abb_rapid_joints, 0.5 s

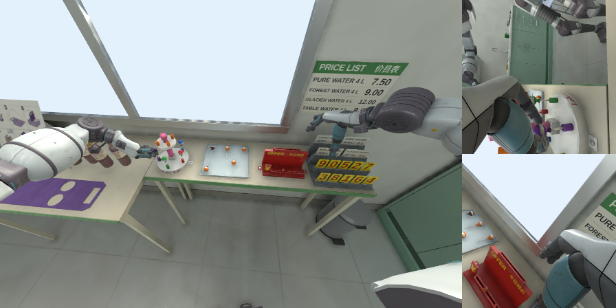R joints 61 95 -51 127 -117 44 -142, 569 -438 264, 10 1 -99, 98 15 10, 119, tips 21 -14 152, 30 130 154, 6 130 155. L joints 81 51 -73 68 135 -76 -155, 769 298 111, 47 -56 -68, 76 65 -1, 9, tips 22 -38 153, 24 -79 154, 9 -55 79. Torso joints 510. Base. Camera 173 -12 679, 67 -10 -74, -15 -99 0
T_ROB_R: MoveAbsJ [61.2,95.1,-51.1,127.2,-117.0,43.7,-142.5], vmax, fine, tool0;
T_ROB_R: g_MoveTo 119.0;
T_ROB_R: Set_thumb [21.3,-13.6,151.9];
T_ROB_R: Set_index [29.9,129.6,153.6];
T_ROB_R: Set_middle [5.8,130.3,154.5];
T_ROB_L: MoveAbsJ [80.7,51.5,-73.3,67.7,135.1,-75.9,-155.1], vmax, fine, tool0;
T_ROB_L: g_MoveTo 8.9;
T_ROB_L: Set_thumb [21.9,-37.7,152.6];
T_ROB_L: Set_index [23.8,-78.6,154.3];
T_ROB_L: Set_middle [8.6,-55.4,78.8];
Set_torso [509.8];
Set_base [0.0,0.0,0.0];

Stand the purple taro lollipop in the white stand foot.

T_ROB_R: Set_thumb [21.2,-13.5,151.9];
T_ROB_R: Set_index [30.0,129.5,153.6];
T_ROB_R: Set_middle [5.7,130.2,154.5];
T_ROB_L: MoveAbsJ [80.7,51.6,-73.3,67.9,135.0,-75.7,-154.9], vmax, fine, tool0;
T_ROB_L: g_MoveTo 16.8;
T_ROB_L: Set_thumb [22.7,-31.1,152.8];
T_ROB_L: Set_index [23.4,-84.8,154.3];
T_ROB_L: Set_middle [8.6,-55.0,80.8];
